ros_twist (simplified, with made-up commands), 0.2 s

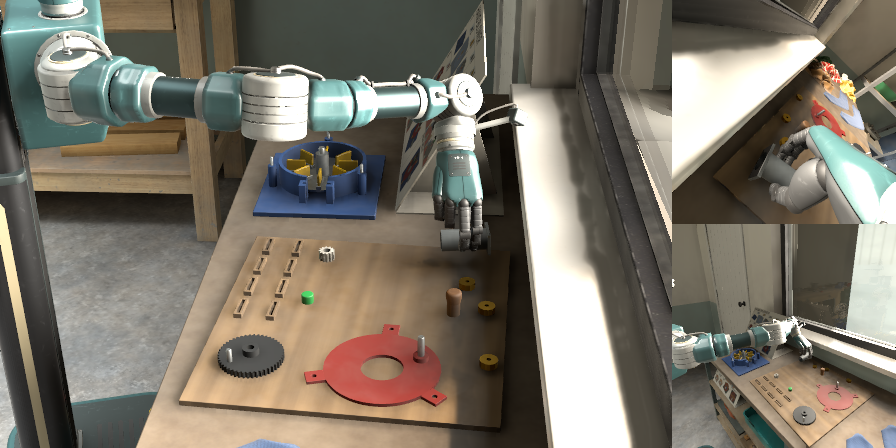R 647 -365 58, 0 -1 -100, -21 -98 1, 29, tips 15 23 124, 24 67 125, 7 68 125, -10 42 56, -22 42 51. Base. Camera 152 -1812 906, 17 86 -47, 98 -21 -3

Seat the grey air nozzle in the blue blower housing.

twist: {linear: {x: -0.132, y: 0.117, z: 0.083}, angular: {x: -0.01, y: 0.00, z: 0.66}}
gripper: {position: 0.014}
thumb: {thumb_x: 0.000, thumb_y: 0.000, thumb_z: 0.000}
index: {index_x: 0.000, index_y: 0.000, index_z: 0.000}
middle: {middle_x: 0.000, middle_y: 0.000, middle_z: 0.000}
ring: {ring_x: 0.000, ring_y: 0.000, ring_z: 0.000}
little: {little_x: 0.000, little_y: 0.000, little_z: 0.000}
cmd_vel: {linear: {x: 0.000, y: 0.000}, angular: {z: 0.00}}
